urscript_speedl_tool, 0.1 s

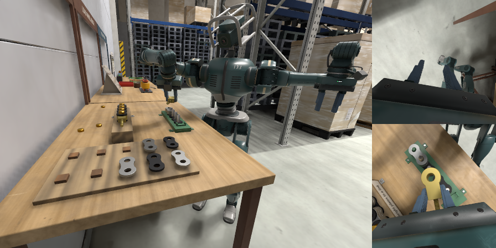R -66 166 836, 7 89 45, 99 0 -14, 31. L 560 143 649, -1 100 1, -98 -1 22, 48. Base. Camera 307, 1 33 94, 100 -4 0

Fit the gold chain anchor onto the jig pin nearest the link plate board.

speedl(in_tool([-0.043, 0.074, -0.036, 0.32, -0.01, -0.64]), a=5) # right
rq_move(254) # right
speedl(in_tool([0.000, 0.000, 0.000, 0.00, 0.00, 0.00]), a=5) # left
rq_move(143) # left
set_base([0.000, 0.000, 0.00])
